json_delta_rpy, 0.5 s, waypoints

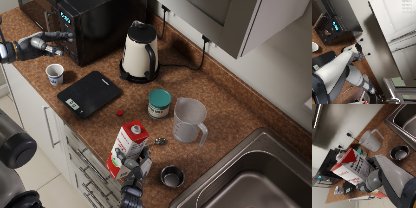R 441 -78 176, 19 97 -16, 93 -23 -29, 61, tips 14 9 125, 21 85 125, 4 86 125, -13 87 122, -27 86 110. L 428 218 421, 67 -74 -2, -70 -64 31, 96, tips 15 12 123, 23 -106 124, 6 -106 125, -10 -40 66, -21 -39 59. Camera 4 -556 1248, 46 41 -79, 74 -67 8

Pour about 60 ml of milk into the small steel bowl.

{"right": {"position": {"x": 2.9, "y": -50.2, "z": -10.8}, "rotation": {"roll": 3.7, "pitch": 20.5, "yaw": -6.6}, "grip": 0.48, "thumb": {"thumb_x": 2.4, "thumb_y": 23.2, "thumb_z": -3.0}, "index": {"index_x": 0.0, "index_y": -13.0, "index_z": -0.8}, "middle": {"middle_x": 0.3, "middle_y": -7.0, "middle_z": -0.9}, "ring": {"ring_x": 0.3, "ring_y": -4.1, "ring_z": -0.1}, "little": {"little_x": -0.9, "little_y": 3.0, "little_z": -1.3}}, "left": {"position": {"x": -0.2, "y": 0.2, "z": -0.1}, "thumb": {"thumb_x": 0.0, "thumb_y": -0.3, "thumb_z": 0.1}, "index": {"index_x": -0.6, "index_y": -0.1, "index_z": 0.0}, "middle": {"middle_x": -0.4, "middle_y": 0.0, "middle_z": 0.0}, "ring": {"ring_x": -0.1, "ring_y": -0.3, "ring_z": 0.0}, "little": {"little_x": 0.2, "little_y": 0.0, "little_z": -0.2}}}
